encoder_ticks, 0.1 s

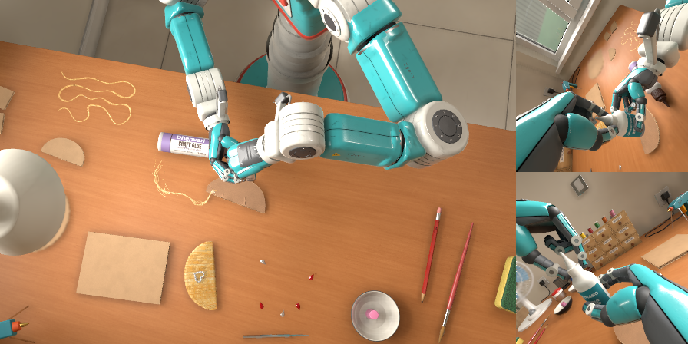R joints 53 -4 -74 78 -142 5 -85, 313 240 863, -34 94 1, 94 34 0, 20, tips 10 15 82, 15 44 83, 3 45 83, -7 28 37, -14 27 34. L joints 6 82 21 128 86 -75 10, 312 240 907, 1 6 -100, -90 44 1, 5, tips 10 -21 82, 10 -41 83, 5 -29 45, -6 -27 40, -14 -27 36. Torso joints 248. Camera 398 400 1701, -12 -17 -98, -82 57 0
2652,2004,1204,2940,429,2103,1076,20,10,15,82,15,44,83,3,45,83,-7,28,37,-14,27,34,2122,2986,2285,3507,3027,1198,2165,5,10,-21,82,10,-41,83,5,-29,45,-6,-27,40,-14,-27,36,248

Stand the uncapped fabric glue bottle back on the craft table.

2661,2036,1198,2965,441,2099,1082,42,10,1,82,15,60,83,3,60,83,-7,27,38,-14,27,35,2122,2986,2285,3508,3027,1199,2166,0,10,-27,80,11,-35,82,5,-29,45,-6,-27,40,-14,-27,36,248
